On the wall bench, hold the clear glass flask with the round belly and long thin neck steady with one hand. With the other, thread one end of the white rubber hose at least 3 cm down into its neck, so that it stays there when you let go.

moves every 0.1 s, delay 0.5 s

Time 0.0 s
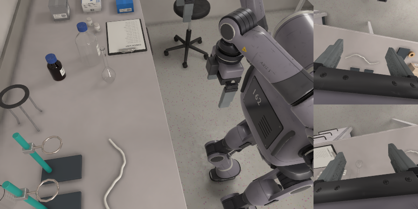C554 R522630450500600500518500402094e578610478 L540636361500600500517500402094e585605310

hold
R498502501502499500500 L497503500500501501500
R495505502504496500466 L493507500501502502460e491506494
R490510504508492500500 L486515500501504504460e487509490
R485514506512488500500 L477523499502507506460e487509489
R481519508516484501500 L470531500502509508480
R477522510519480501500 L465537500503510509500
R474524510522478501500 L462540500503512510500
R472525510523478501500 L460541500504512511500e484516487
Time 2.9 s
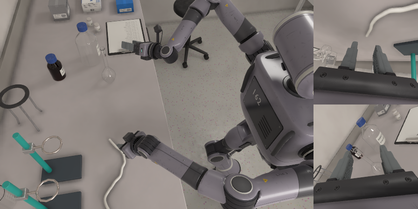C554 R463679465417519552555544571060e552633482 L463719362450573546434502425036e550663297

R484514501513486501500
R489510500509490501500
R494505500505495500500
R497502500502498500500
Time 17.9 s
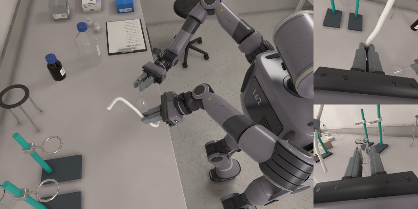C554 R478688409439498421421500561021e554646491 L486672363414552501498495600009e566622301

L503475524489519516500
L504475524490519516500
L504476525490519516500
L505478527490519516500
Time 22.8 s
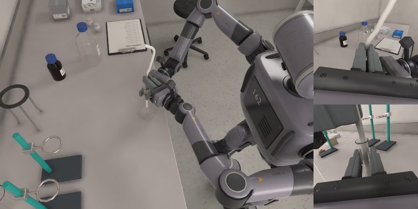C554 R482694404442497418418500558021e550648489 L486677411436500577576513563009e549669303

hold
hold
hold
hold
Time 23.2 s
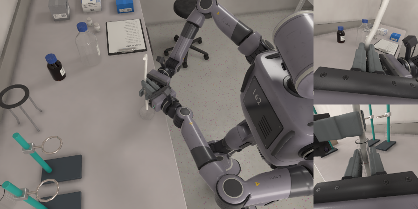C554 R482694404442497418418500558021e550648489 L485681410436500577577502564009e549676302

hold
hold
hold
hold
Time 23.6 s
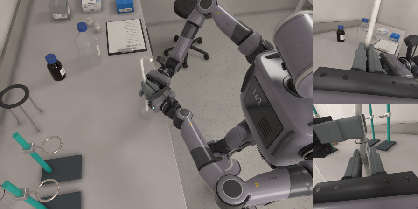C554 R482694404442497418418500558021e550648489 L485682410436500577577500564009e549677302

L500500499500500500528
hold
hold
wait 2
L502500498
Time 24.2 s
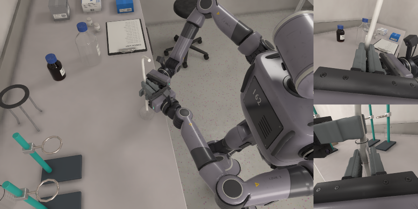C554 R482694404442497418418500558021e550648489 L485682410436500577577500564009e549677302

L504500495
L509501489
L514501483
L520503476
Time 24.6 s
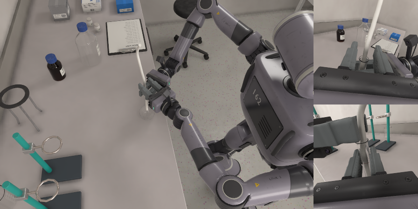C554 R482694404442497419419500558021e550648489 L485682410436500577577500564037e550677302

L524506471
L525509469
L523509471
L519508478500500500500
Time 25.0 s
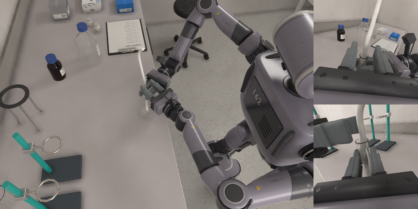C554 R482694404442497419418500558021e550648489 L488682407436500577577500564037e550677299

L513506484
L507504492
L503502497
hold
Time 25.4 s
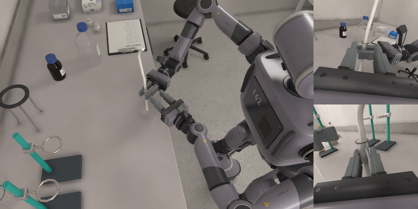C554 R482694404442497418418500558021e550648489 L498685395436500577577500564037e555678286

hold
R500500500500500500529
hold
hold
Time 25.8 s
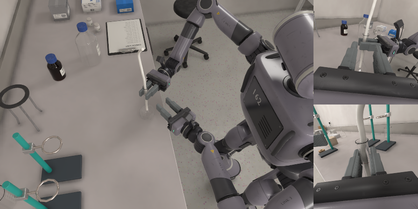C554 R482694404442497418418500558021e550648489 L502687389436500577577500564037e559681278

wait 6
R502500502
R504500505
R508500511
R511501517
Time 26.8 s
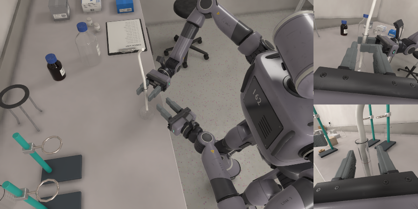C554 R482694404442497418418500558050e550648489 L503687389436500577577500564037e559681278

R515500522
R518501526
R520501526
R517501523
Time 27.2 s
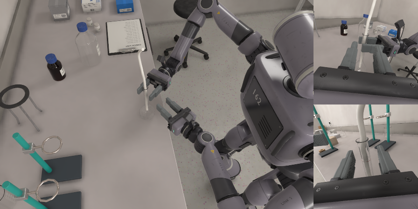C554 R483694406442497418418500558050e551648490 L503687389436500577577500564037e559681278

R513500518
R509500512
R505500506
hold
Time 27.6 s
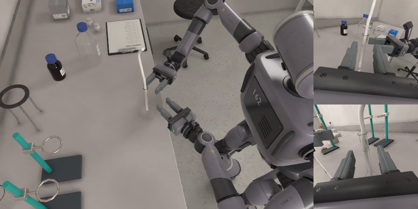C554 R490695416442497419419500558050e560650498 L503687389436500577577500564037e559681278

hold
hold
R499500501
hold
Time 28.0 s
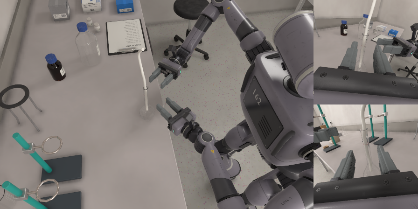C554 R495695422442497419418500558050e569652504 L503687389436500577577500564037e559681278

hold
hold
hold
hold
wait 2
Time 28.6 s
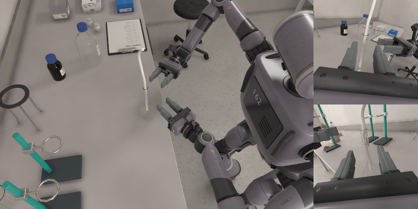C554 R495695423442497418418500558050e570652504 L503687389436500577577500564037e559681278

hold
hold
hold
hold
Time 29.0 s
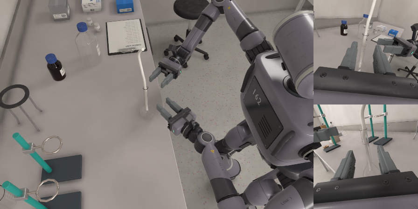C554 R495695423442497418418500558050e570652504 L503687389436500577577500564037e559681278

hold
hold
hold
hold
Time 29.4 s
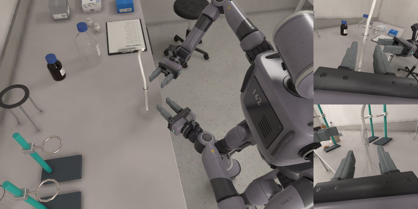C554 R495695423442497418418500558050e570652504 L503687389436500577577500564037e559681278

done
